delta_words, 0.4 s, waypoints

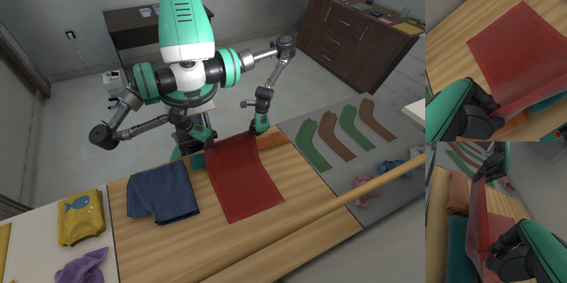R -23 774 578, 14 99 -3, 97 -15 -19, 0, tips 18 39 124, 23 56 127, 5 52 126, -12 47 121, -28 49 110. L 202 775 657, -24 91 34, -33 -40 86, 0, tips 14 -40 125, 21 -51 126, 3 -48 126, -12 -47 122, -28 -49 109. Base. Camera 1738, 1 80 61, 100 -1 0

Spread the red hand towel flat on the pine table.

R left 1 down 3 tipaway 0 close 1t502534482i496474489m500489494r500500500l500500500 L down 3 tipaway 0t505464481i498521490m502512494 B500500500
